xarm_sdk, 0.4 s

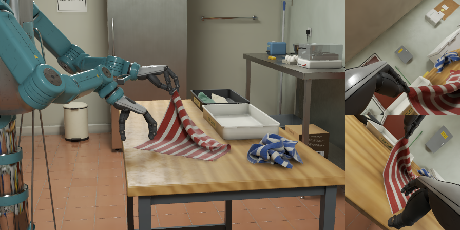R 445 -101 40, 4 0 -100, 100 -3 4, 73, tips 15 4 125, 21 91 125, 4 93 125. L 580 22 162, 63 -11 -77, -76 13 -64, 0, tips 9 -51 121, 20 -38 121, 4 -56 128. Base. Camera 364 -1643 437, 12 97 -21, 99 -13 -1
right.set_servo_cartesian([444.6, -101.4, 39.7, 177.6, 0.1, 88.1])
right.set_gripper_position(649)
right.move_thumb(15.2, 3.8, 124.6)
right.move_index(21.0, 91.1, 125.4)
right.move_middle(4.0, 93.2, 125.5)
left.set_servo_cartesian([580.2, 22.4, 161.8, -140.0, -0.1, -99.9])
left.set_gripper_position(0)
left.move_thumb(9.3, -50.8, 121.0)
left.move_index(19.9, -37.8, 120.6)
left.move_middle(3.9, -55.5, 127.8)
base.move(0.0, 0.0, 0.0)

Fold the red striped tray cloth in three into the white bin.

right.set_servo_cartesian([431.4, -102.2, 19.0, 171.7, 0.0, 89.2])
right.set_gripper_position(566)
right.move_thumb(15.2, 7.6, 124.6)
right.move_index(21.0, 86.3, 125.5)
right.move_middle(4.0, 88.6, 125.5)
left.set_servo_cartesian([580.2, 22.2, 162.1, -140.0, -0.1, -99.8])
left.move_thumb(17.6, -70.0, 111.6)
left.move_index(18.7, -31.1, 116.9)
left.move_middle(4.8, -41.6, 120.3)
base.move(0.0, 0.2, 0.0)
